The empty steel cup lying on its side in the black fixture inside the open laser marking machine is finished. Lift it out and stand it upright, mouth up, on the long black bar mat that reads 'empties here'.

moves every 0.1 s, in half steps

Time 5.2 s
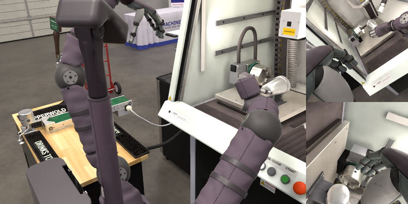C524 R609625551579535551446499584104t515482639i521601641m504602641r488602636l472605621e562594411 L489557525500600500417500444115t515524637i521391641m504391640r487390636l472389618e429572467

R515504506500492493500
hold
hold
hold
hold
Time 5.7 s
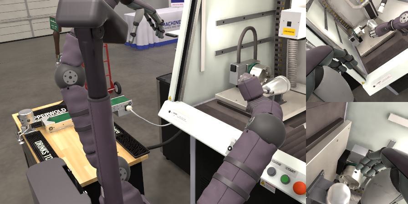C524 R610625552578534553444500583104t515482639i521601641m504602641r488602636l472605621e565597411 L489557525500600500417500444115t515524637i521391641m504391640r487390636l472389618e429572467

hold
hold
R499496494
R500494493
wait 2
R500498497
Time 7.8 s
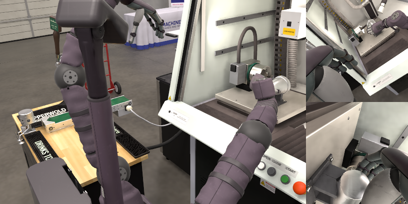C524 R627631563578534553444500583069t515500640i521584641m504584641r488584636l472585620e564611428 L489557525500600500417500444115t515524637i521391641m504391640r487390636l472389618e429572467

Ri500495500m500495500r500495500l500495500
Ri500495500m500495500r500495500l500495500
Rt500499500i500495500m500495500r500495500l500495500
Ri500495500m500495500r500495500l500495500
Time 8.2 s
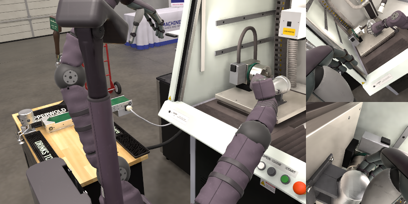C524 R627631564578534553444500583063t515498640i521577641m504577641r488577636l472577620e564612428 L489557525500600500417500444115t515524637i521391641m504391640r487390636l472389618e429572467

Ri501500500m500495500r500495500l500495500
Rt500502500i500499500m500499500r500495500l500498500
Rt500513500i500494499m500498499
Rt500524499i499488497m500495498
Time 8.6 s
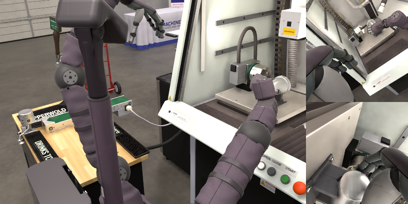C524 R627631564578534553444500583061t515499640i521576641m504575641r488571636l472573620e564612428 L489557525500600500417500444115t515524637i521391641m504391640r487390636l472389618e429572467

Rt501530497i499484496m500491497
Rt501527497i499483496m500490497
Rt501530496i499478495m500485496r500496500l500496500
R497496498t501529496
hold
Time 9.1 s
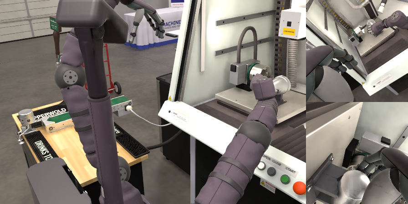C524 R627631564578534553444500583057t516503640i521575641m503576641r488568636l472570621e564612428 L489557525500600500417500444115t515524637i521391641m504391640r487390636l472389618e429572467

R497496498t501530496r500496499
hold
R498498496
R498498496t500531495i499480495
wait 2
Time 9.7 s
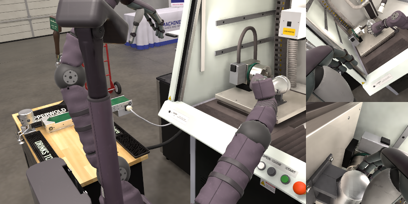C524 R627631564578534553444500583057t516503641i521575641m503575641r487567636l472569621e563611428 L489557525500600500417500444115t515524637i521391641m504391640r487390636l472389618e429572467

R498488496 L500504497498500499500
R496474495 L498508499495500497500
R490456490 L500514500489500495500
R481442482t498531495 L499520502484500491500
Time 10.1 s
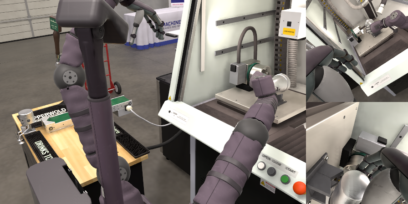C524 R626627564578534553444500583057t516503641i521575641m503575641r487567636l472569621e562610428 L490558526502600496417499444115t515524637i521391641m504391640r487390636l472389618e429572467

R461436468502498501500 L502528504480500491500
R442436454502496501500 L503534507476500488500
R428448443503488500500 L504538508472500488500
R418460436504478498500 L504538508472500488500
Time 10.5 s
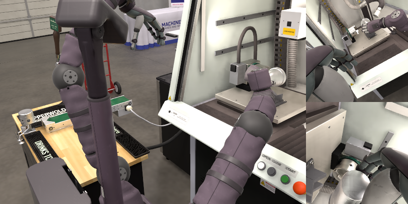C524 R618619558577534555442499581057t516503641i521575641m503575641r487567636l472569621e560599420 L490564526507598484417497445115t515524637i521391641m504391640r487390636l472389618e428572468

R414470431507470497500 L505540511470500487500
R408472429508462496500 L508542510471500485500
R403472425511456495500 L506542512470498484500
R403474423512454494500 L508542513470498484500
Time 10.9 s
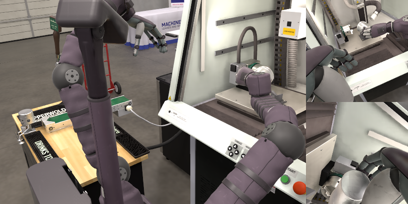C524 R601614546563529572425497566057t516503641i521575641m503575641r487567636l472569621e572598401 L492571528516592465416494445115t515524637i521391641m504391640r487390636l472389618e427573469

R404476421512454494500 L510542514469498485500
R404480424512454494500e543524410 L511544515469500485500
R405484427511454495500 L513542516469500485500
R404486428512454496500 L515542517469500485500
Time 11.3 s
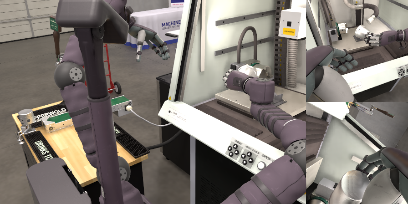C524 R584611535543522588410497544057t516503641i521575641m503575641r487567636l472569621e580602385 L495578530523583449416491447115t515524637i521391641m504391640r487390636l472389618e428573471

R404486428512454496500 L516540519470500487500
R405488429511454495500t497531495m501486496e510506444 L520538521470500487500
R404486431511454495500e502498452 L521536522470500484500
R403486433511454495500e500498461 L523534523470498484500
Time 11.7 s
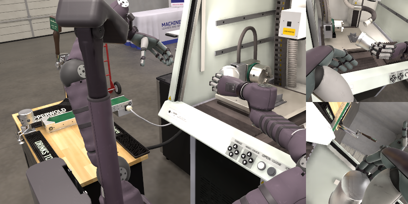C524 R566609524519516597402498520057t514503641i521575641m504576641r487567636l472569621e582603375 L499584533530570435415489449115t515524637i521391641m504391640r487390636l472389618e431573475

R404486435511454495500 L526532523469498485500
R401486439511454495500 L527530524469498485500
R401486443511454495500 L529526525469500485500
R397484448509452497500e507510500 L529524525469500485500
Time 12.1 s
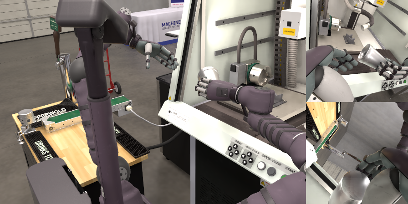C524 R548606515494510599400501494057t514503641i522575641m504576641r487568636l472569621e582603370 L504588537535555424414487451115t515524637i521391641m504391640r487390636l472389618e437573481

R400482457509454497500e508512513 L531518526470500487500
R404480467509456497500e503504527 L530516523472500488500
R414480484509462497500t500530495e491488538 L527510521475500487500
R427478503508468499500e487484550 L523508516478500490500
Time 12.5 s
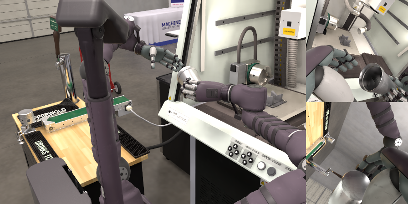C524 R532603510471505595405503470057t514503641i522575641m504576641r487568636l472569621e582604373 L509590541538539416413486453115t515524637i521391641m504391640r487390636l472389618e444574488

R445480516507474497500e488490555 L518504513482498490500
R464482521506480499500 L514502508487500494500
R481488516 L509500504491500496500
R492492509503494500500
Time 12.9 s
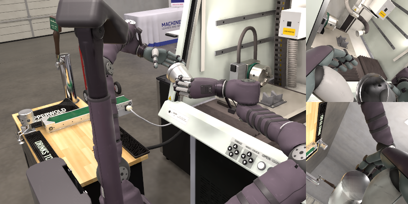C524 R525601513460503592408505460057t514503641i522575641m504576641r487568636l472569621e581602382 L511591543540531414412485454115t515524637i521391641m504391640r487390636l472389618e447575491

hold
hold
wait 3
R501498496 L499498494
L500496493
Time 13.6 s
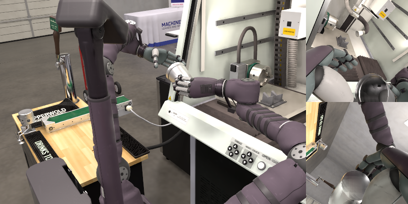C524 R525600514460502592409505460057t514503641i522575641m504576641r487568636l472569621e581603383 L511591543540531414412485454115t515524637i521391641m504391640r487390636l472389618e448576491

hold
Rt501530495
hold
hold
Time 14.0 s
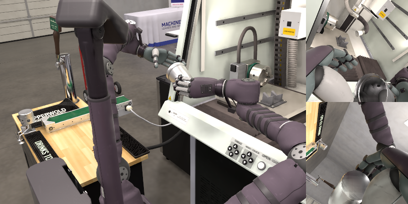C524 R525600514460502592409505460057t515503641i522575641m504576641r487567636l472569621e581603383 L512590543540531414412485454115t515524637i521391641m504391640r487390636l472389618e447575491

L506502485t500496502i500505500m500505500r500505500l500504502
L513506470
R499498494 L522512454498500499500i500505500m500505500r500505500
L525514447t500492501i500505500m500505500r500505500l500507501
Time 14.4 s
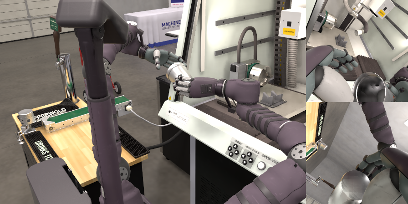C524 R525600514460502592409505460057t515503641i522575641m504576641r487567636l472569621e581603383 L513591539540530414412485454110t515521639i521396641m504396640r488395636l472393620e445575489

L526516445498500499500i500505500m500505500r500505500
L524514448t500494500i500505500m500505500r500505500l500505500
L518512457498500499500t500495500i500505500m500505500r500505500l500504499
L513508468t500495500i500505500m500505500r500505500l500504500
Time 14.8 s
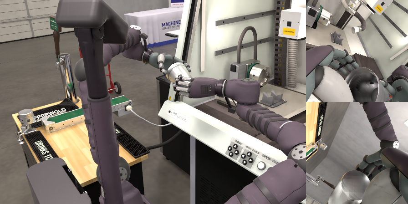C524 R525600513460502592409505460057t515503641i522575641m504576641r487567636l472569621e581603382 L517594532540529413412485455096t515512640i521402641m504401640r488401636l472400621e440573484

L508504479t500495500i500505500m500505500r500505500l500505500
L505500486t500495500i500505500m500505500r500505500l500505500
L501500491t500495500i500505500m500505500r500505500l500505500
R500498497 Lt500495500i500505500m500505500r500505500l500505500
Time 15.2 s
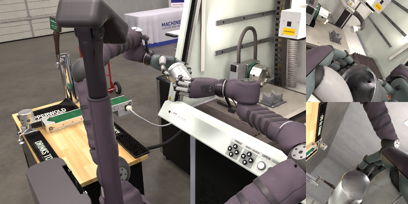C524 R525600513460502592408505460057t516503641i522575641m504576641r487567636l472569621e581603382 L519595529540529413412485454081t515505640i521409641m504409640r488408636l472408621e439573482

Lt500501500i500505500m500505500r500505500l500505500
Li500501500m500505500r500505500l500505500
Lt500489501i500504500m500502500r500504500l500502500
Lt501475500i500509499m500503499
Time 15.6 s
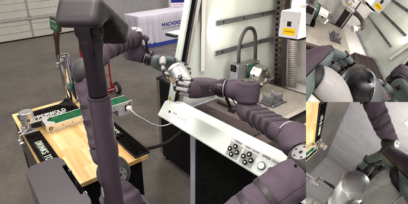C524 R525600513460502592409505460057t516503641i522575641m504576641r487567636l472569621e581603383 L519595529540529413412485454079t515506640i521412641m504412641r488414636l472414621e439573482

Lt501467498i500515498m500506499
Rt499530495i498479495r501498500 Li499516498m500508498r500505500
Li499519498m500511498l500501500
hold
Lr501505499
Lm500510499
R499498494t499516499i499489498m500493498r500499500
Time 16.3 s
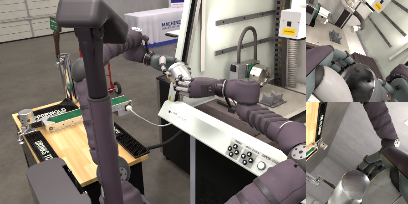C524 R525600514460502592408505460057t516503641i521575641m504576641r488567636l472569621e581603382 L519595529540528413412485454073t516500640i521412640m504412640r488416636l472415621e438573482

R500500493t499500500i500499500m500499500r500499500 L497496500
R502500490t500498500i500502500m500502500r500502500l500502500 L495496504
R506502485t500496500i500504500m500504500r500505500l500505500 L492494509
R510504475t500492499i500510499m500510499r500517500l500514500 L485494519
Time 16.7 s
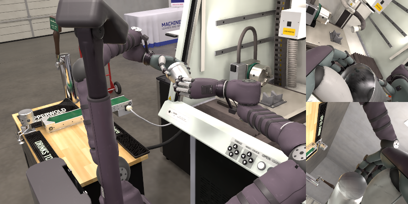C524 R526601512460502592408505460065t516499641i521579641m504579641r488571636l472573621e581603382 L518595530540529413412485454073t516500640i521412640m504412640r488416636l472415621e439573483

R515508464t500483498i500521499m500520499r500525500l500528500 L476494532
R521514449t499481498i500524499m500522500r500530499l500528501 L461496546504500501500
R526518438t499488499i500516500m500516500r500519500e507504441 L443504558509500504500
R530520433i500506500r500510499e504506435 L428512565519500508500
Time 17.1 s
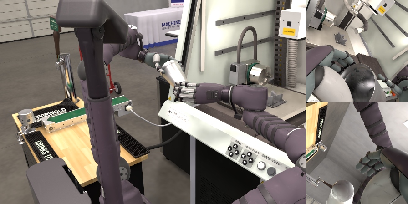C524 R529603506460502592408505460109t515479639i521604641m504602641r487602636l472605621e582603374 L513595537540531414412485454073t516500640i521412640m503412640r488416636l472415621e443574486

R532520430l500503499e502506433 L419520563530500513500
R531520431e499504436 L417528559536500518500
R527518436e497504442 L416536554542500520500t499472498m501510499
R521516446e494502452 L418544548542500520500
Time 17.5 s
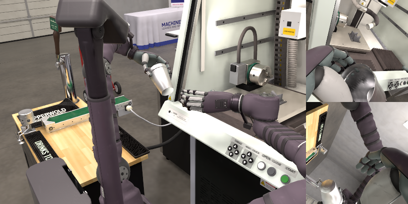C524 R534606495460502592408505460110t515479639i521605641m504604641r487605636l472606621e582603363 L499600548537550421414487451073t516500640i521412640m504412640r488416636l472415621e446575491

R516510460e495502465 L418548545544500521500
R509506472e498502479 L421554540544500521500
R504502483 L422560538544500521500
L426566533544500521500
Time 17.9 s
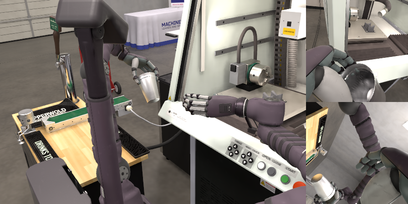C524 R536608490460502592408505460110t515479639i521605641m504604641r487605636l472606621e581604358 L484612557529574439416490447073t515500640i521412640m504411640r488416636l472415621e444575490

L429570531544500521500
L433574526544502521500
L438578523544502521500
L442584520544502521500
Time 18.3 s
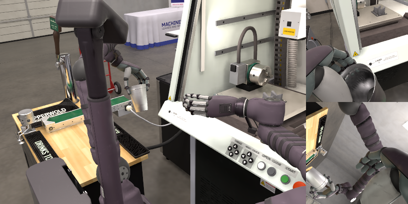C524 R536608490460502592409505460110t515479639i521605641m504604641r487605636l472606621e581604358 L474624563520588456416493446073t515500640i521412640m504411640r488416636l472415621e439574485

L447588517544500521500
L451592515544500521500
L456596511546500522500
L463598508544500521500
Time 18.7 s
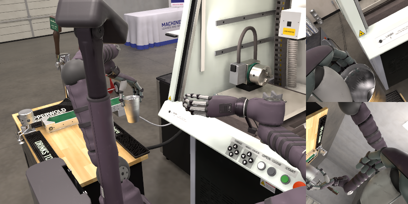C524 R536608490460502592409505460110t515479639i521605641m504604641r487605636l472606621e581604358 L465640567509597479417496444073t515500640i521412640m504411640r488416636l472415621e432573477

L468602504539500517500t502472498r500504500
L474600502531500515500
L480594501520500509500
L487584501
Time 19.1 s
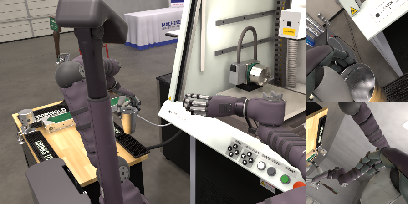C524 R536608490460502592409505460110t515479639i521605641m504604641r487605636l472606621e581604358 L460659569500600499417500444073t516499640i521412640m504411640r487416636l472415621e428573473

L490572500
L493558500
L497544498502500501500
L498526499
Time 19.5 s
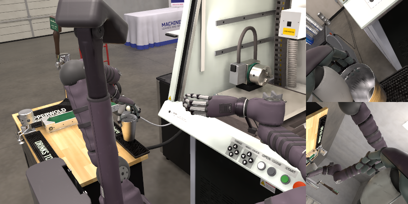C524 R536608490460502592409505460110t515479639i521605641m504604641r487605636l472606621e581604358 L459669570500600500417500444073t516499640i521412640m504411640r487417636l472415621e431573477

L500512497
hold
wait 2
L500498497
L498502496500500497500t499472498r500505499
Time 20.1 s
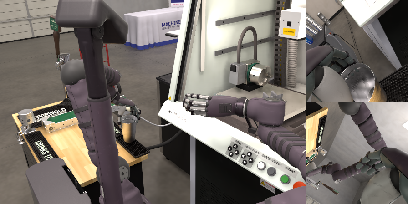C524 R536608490460502592409505460110t515479639i521605641m504604641r487605636l472606621e581604358 L459671570499600500417500444073t516499640i521412640m504411640r487417636l472415621e431573478

L498508496
L497510498499500494500
L497512498
L497512498499500494500
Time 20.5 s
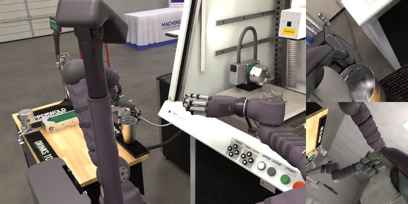C524 R537608490460502592409505460110t515479639i521605641m504604641r487605636l472606621e581604358 L458673570502600500417501444073t515499640i521412640m504411640r487417636l472415621e432574479

L498512496
L497512498500500497500
L500512497
L500510497
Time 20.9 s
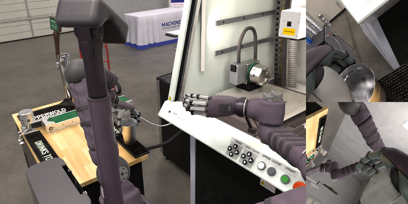C524 R536608490460502592409505460110t515479639i521605641m504604641r487605636l472606621e581604358 L458675570503600499417502444073t515499640i521412640m504411640r487417636l472415621e433574481

L500508497
L498508496
L500496497
hold
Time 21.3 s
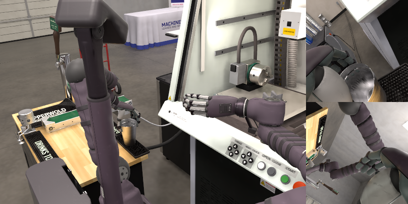C524 R536608490460502592409505460110t515479639i521605641m504604641r487605636l472606621e581604358 L458676570504600499417503444072t514499640i521413640m504412640r487418636l472415621e434574481

hold
hold
hold
Lt502472498i498518498r501503500
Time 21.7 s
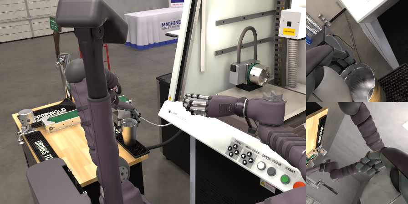C524 R537608490460502592409505460110t515479639i521605641m504604641r487605636l472606621e581604358 L458675570503600499417502444072t514499640i521413640m504412640r487418636l472415621e434574481

L498498496t501486500i499509499m500505499r501502500
L498500496t499500500i501500500m500501500r499500500
L498502496t499502500i500498500m500498500r500498500l500498500
Lt499504500i500496500m500496500r500495500l500495500
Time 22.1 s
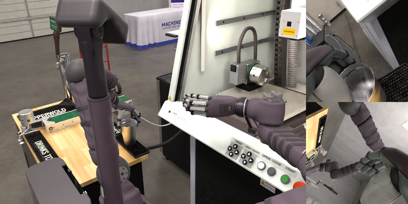C524 R537608490460502592409505460110t515479639i521605641m504604641r487605636l472606621e581604358 L458676570504600499417502444076t514501640i522411640m504411640r486417636l472414621e434574481

L500500497t500512500i500490500m500490500r501485500l500486500
Lt501519499i500483500m500482500r500479500l500479498
L500494497t501514499i500488500m500488500l500483498
L500488497t501507499l500493499
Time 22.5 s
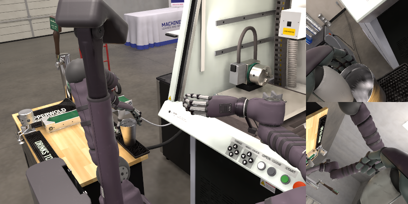C524 R537608490460502592409505460110t515479639i521605641m504604641r487605636l472606621e581604358 L458676570503600499417502444111t515520639i521395640m504394641r487395636l472390619e434574481

L500474497l500500501
L498458499r501499500
L497436498
L497412498
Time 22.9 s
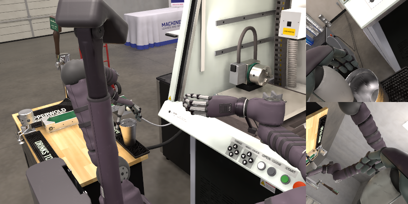C524 R537608490460502592409505460110t515479639i521605641m504604641r487605636l472606621e581604358 L458668570504600499417503444112t515521639i521395640m504394641r488394636l472392620e431574478

L498396496
L500388497
L500394497
L500408497
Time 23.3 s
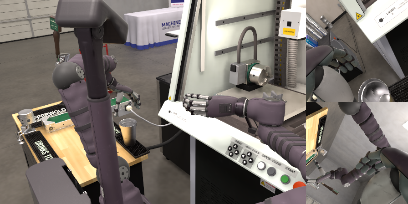C524 R536608490460502592409505460110t515479639i521605641m504604641r487605636l472606621e581604358 L458651570504600499417503444112t515521639i521395640m504394641r488394636l472392620e427573471

L498432496
L498454496
L498474499
hold
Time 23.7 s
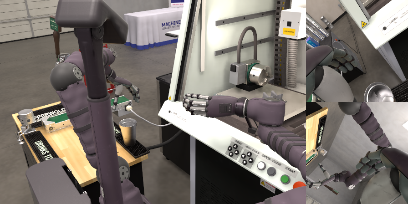C524 R536608490460502592409505460110t515479639i521605641m504604641r487605636l472606621e581604358 L458644570503600499417502444112t515521639i521395640m504394641r488394636l472392620e425573469

hold
L500498497
hold
hold
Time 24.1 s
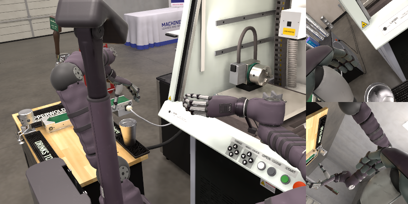C524 R536608490460502592409505460110t515479639i521605641m504604641r487605636l472606621e581604358 L458643570503600499417502444112t515521639i521395640m504394641r488394636l472392620e426573469

hold
hold
hold
hold
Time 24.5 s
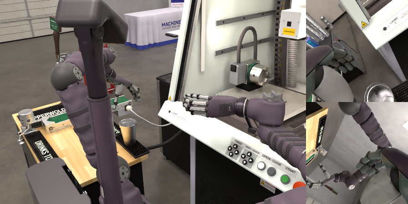C524 R536608490460502592409505460110t515479639i521605641m504604641r487605636l472606621e581604358 L458644570503600499417502444112t515521639i521395640m504394641r488394636l472392620e426573469

done
